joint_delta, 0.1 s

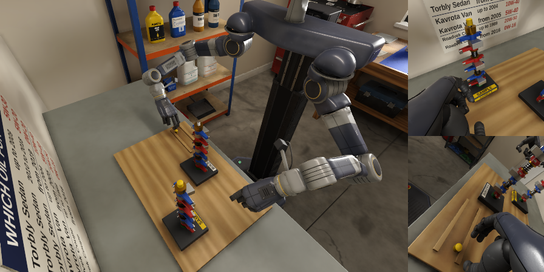R joints 70 68 -91 86 104 -78 -78, 426 -258 77, 0 0 -100, 0 100 0, 41, tips 15 19 124, 24 75 125, 7 75 126, -10 40 66, -22 39 59. L joints 77 54 -67 101 79 -77 10, 470 261 187, -8 -46 -88, -98 18 0, 23, tips 16 -20 106, 17 -73 107, 6 -44 74, -10 -41 66, -21 -39 60. Torso joints 586. Base. Camera 792 462 808, -43 -55 -72, -79 61 1

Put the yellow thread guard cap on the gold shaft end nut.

R500500500500500500500502t500495500i499505501m500494497r500500500l500500500 L500500500500500500500501t500500501i500500500m500500500r500500500l500500500 B500500500
